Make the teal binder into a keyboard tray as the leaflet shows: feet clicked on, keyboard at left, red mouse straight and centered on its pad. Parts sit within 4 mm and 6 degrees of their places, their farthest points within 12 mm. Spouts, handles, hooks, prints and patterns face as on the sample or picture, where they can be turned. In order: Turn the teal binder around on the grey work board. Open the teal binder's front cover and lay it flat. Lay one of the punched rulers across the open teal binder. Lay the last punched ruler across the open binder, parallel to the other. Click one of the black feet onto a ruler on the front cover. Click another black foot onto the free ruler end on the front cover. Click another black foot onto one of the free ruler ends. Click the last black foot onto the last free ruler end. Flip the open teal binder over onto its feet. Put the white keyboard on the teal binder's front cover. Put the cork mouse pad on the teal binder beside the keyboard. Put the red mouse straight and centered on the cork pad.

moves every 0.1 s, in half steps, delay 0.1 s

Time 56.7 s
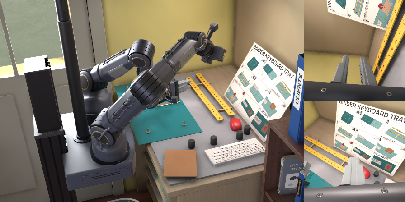C531 R564688638550562561577500436000e493661537 L535748700582499558500600501020e484676636

hold
L500498506497502505519
L505498512493504511500
L510498519487508517500
L510498523483510525500
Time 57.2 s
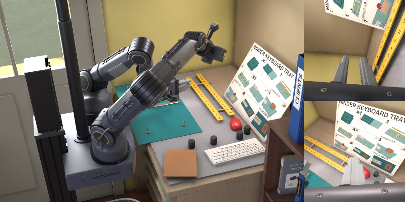C531 R564688638550562561577500436000e493661537 L536748701582504557496600498020e483673638

L512498526482512528500
L512500524482512530500
L513502520482512530500
L513502520482512530500
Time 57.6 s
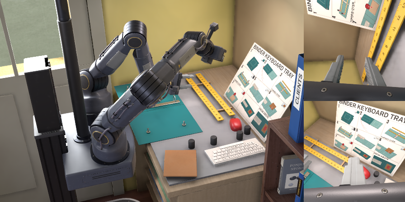C531 R564688638550562561577500436000e493661537 L539748706584524549479597489039e476660652

L514504516484512531500
L513504514483510533500
L513506507485510533500
L511508505485510533500
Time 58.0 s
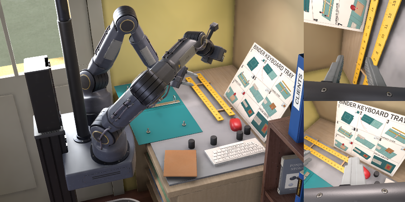C531 R564688638550562561577500436000e493661537 L543749710578551536453586479039e467650667

L514510504485510533500
L514510502485508533500
L513512497487508534500
L512512493487508534500
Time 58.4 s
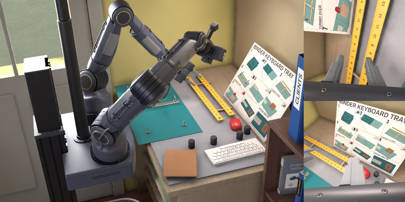C531 R564688638550562561577500436000e493661537 L546751711565572525432569475039e463647677

L513514491487506534500
L514516487487506536500
L513520483488504536500
L513520481489504534500
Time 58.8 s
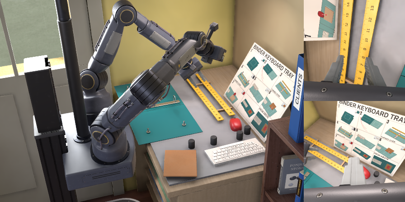C531 R564688638550562561577500436000e493661537 L550754709545588515416547473039e467650685

L514520477489502534500
L515520475487502536500
L513520474489502534500
L512520476489502532500
